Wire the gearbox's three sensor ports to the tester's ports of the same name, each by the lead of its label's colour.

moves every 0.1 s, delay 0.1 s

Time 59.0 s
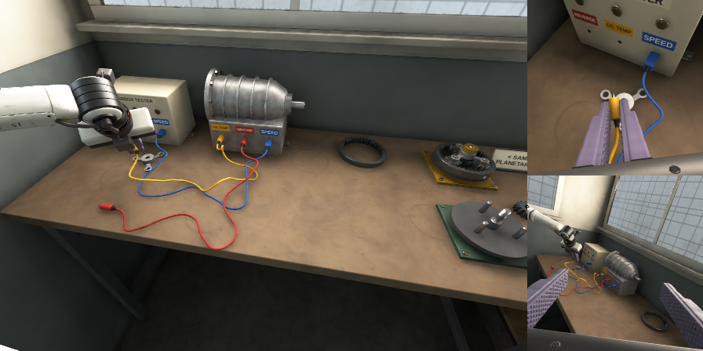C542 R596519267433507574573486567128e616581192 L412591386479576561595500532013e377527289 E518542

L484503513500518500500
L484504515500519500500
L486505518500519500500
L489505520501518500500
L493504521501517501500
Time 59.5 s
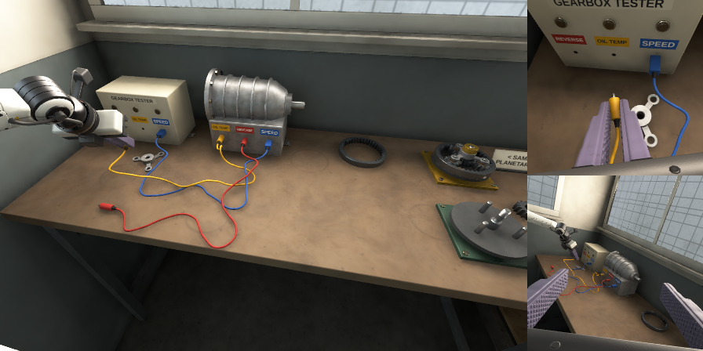C542 R596519267433507574573486567128e616581192 L404593396502576565600499498013e373531283 E518542

L496503520500514501500
L500502519500509501500
L502502516501505500500
L501501509
L500500502
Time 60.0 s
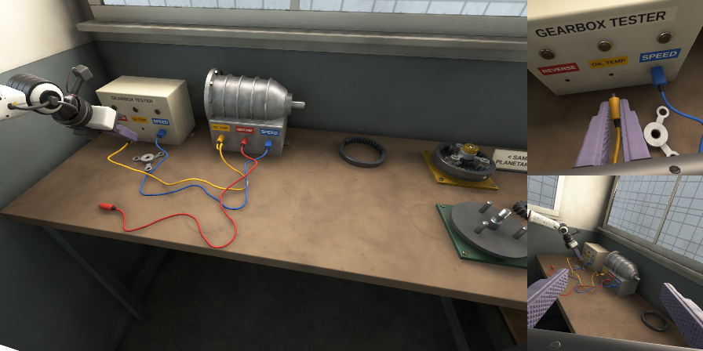C542 R596520267433507574573486567128e616581192 L403594405512576564598500482013e377530289 E518542

hold
hold
L501501506
L502501512
L503501513
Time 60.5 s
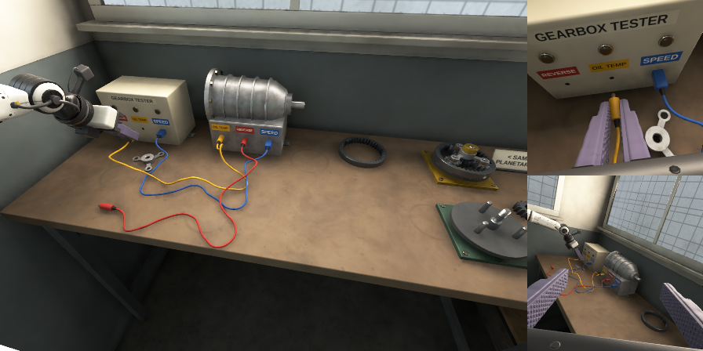C542 R596519267433507574573486567128e616581192 L404594406512576564598499482013e379529292 E518542

L502500511
L502500509
L501500508
L501500507
L501500506
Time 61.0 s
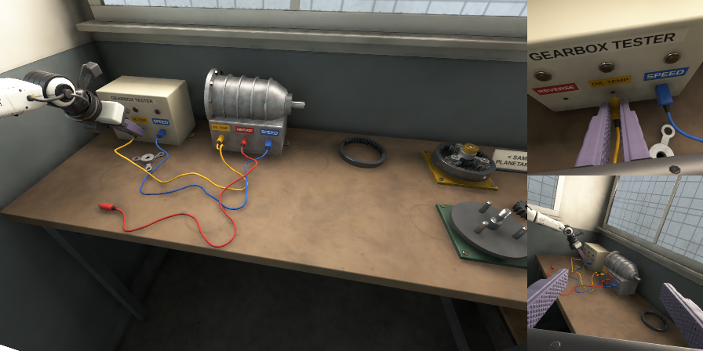C542 R596519267433507574573486567128e616581192 L405595412512576564598500482013e382529296 E518542

L502500508
L502500510
L502500511
L502500512
hold
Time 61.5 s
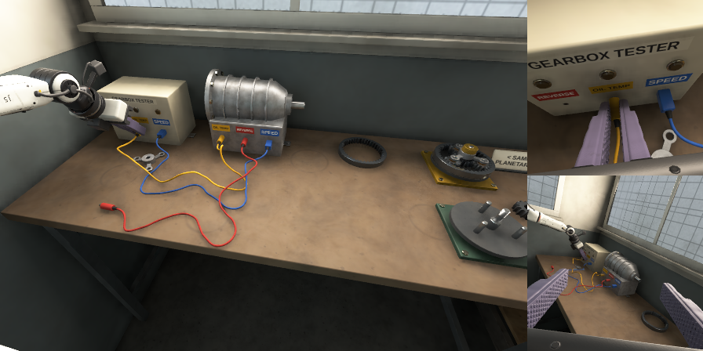C542 R596519267433507574573486567128e616581193 L405595414512577563598499482013e385529300 E518542

L501500508502500500500
L501500506
L500500502
L500500500
L500500499
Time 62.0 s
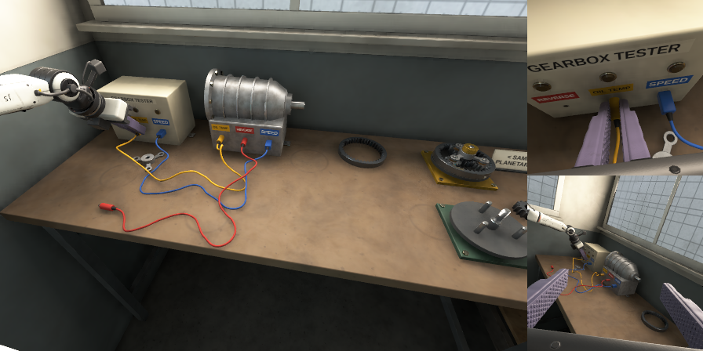C542 R596519267433507574573486567128e616581192 L405594414512576564598500482013e384529298 E518542

L500500499
hold
hold
L500500498500500500517
hold
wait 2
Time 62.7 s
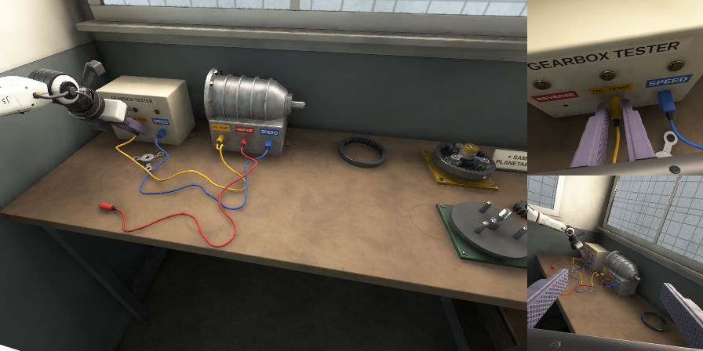C542 R596519267433507574573486567128e616581192 L405595413512576564598500482030e383529298 E518542

hold
hold
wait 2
L500495494
L500489486500498500500
L502486476499492500500
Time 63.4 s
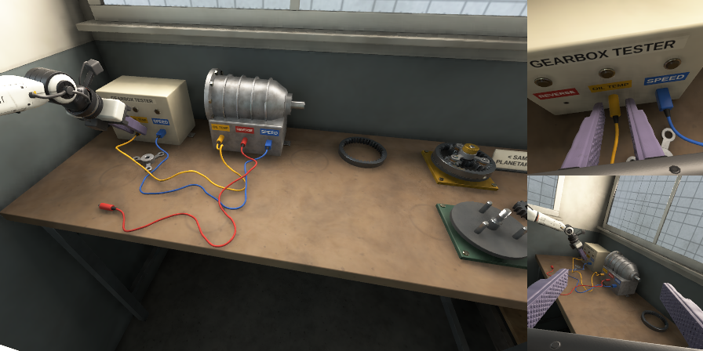C542 R596519267433507574573486567128e616581192 L405591409510576564599500485030e381528295 E518542

L504487469499487500500
L506490466499484500500
L507492465499483500500
L508494466500482500500
L509496467500482500500e497497494
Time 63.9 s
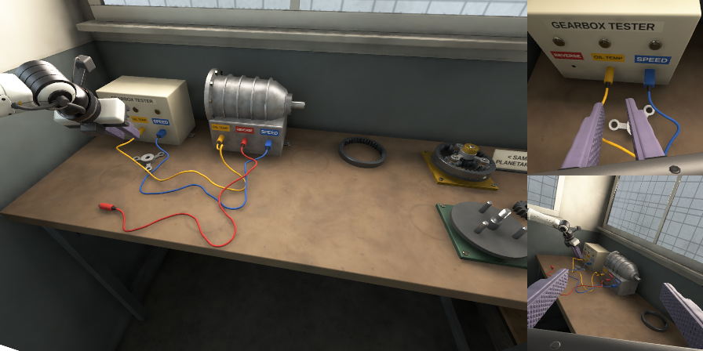C542 R596519267433507574573486567128e616581192 L409586390490576564599500517030e374529285 E518542

L509498468499482499500
L508499469499482499500
L508500470499482500500
L508501470498482500500
L509502469498482500500
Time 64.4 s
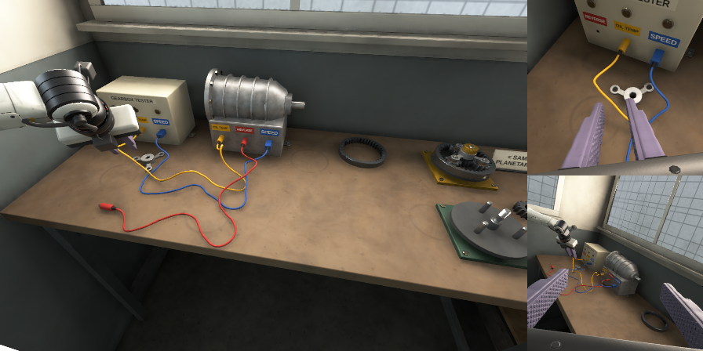C542 R596520267433507574573486567128e616581192 L413586373469577556587499549030e376527287 E518542

L509503469499482500500
L508503469499482500500
L508504468499482500500
L509506467499482500500e514490516
L508507467499482500500e515491516
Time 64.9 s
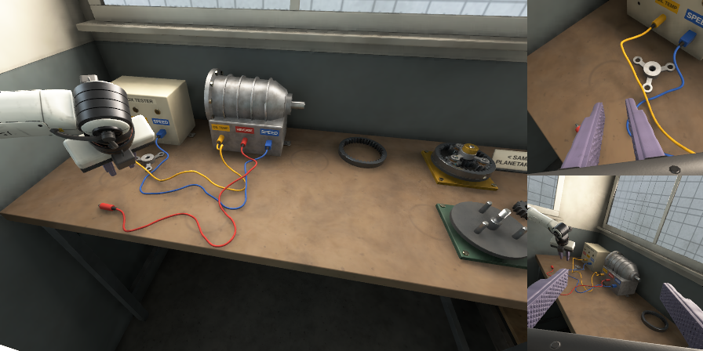C542 R596520267433507574573486567128e616581192 L418588355452577542566499575030e382523295 E518542

L506509468499483499500e513495513
L505512471499485499500
L501513480499489500500
L497513490499493500500
L496508496
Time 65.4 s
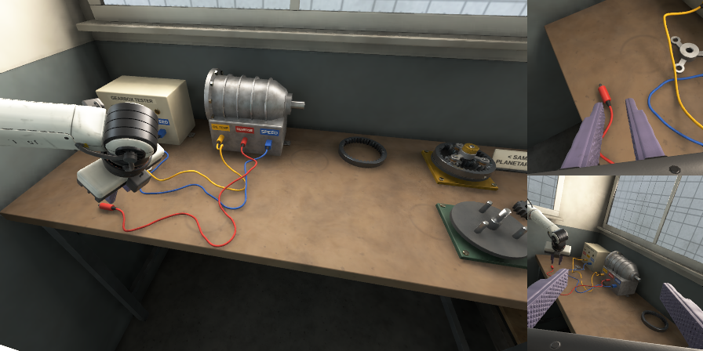C542 R596519267433507574573486567128e616581192 L419594344445578531548500587030e387522300 E518542

L498503499500499500500
hold
hold
L493503502500495500500
L486507504500490500500
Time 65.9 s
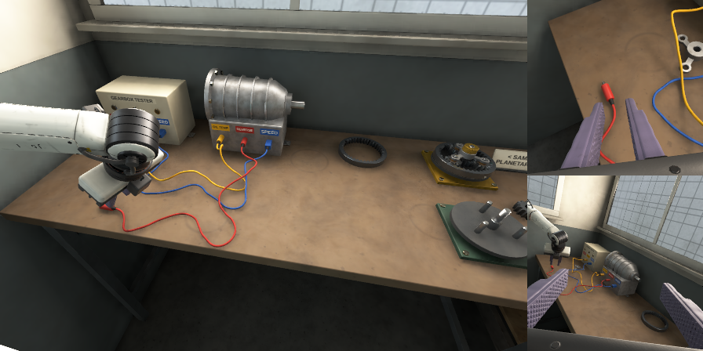C542 R596519267433507574573486567128e616581192 L416595345443578528543500590030e387523300 E518542

L482512505500486500500
L482515504500485500500
L485516504500488500500
L487516504500492500500
L491514503
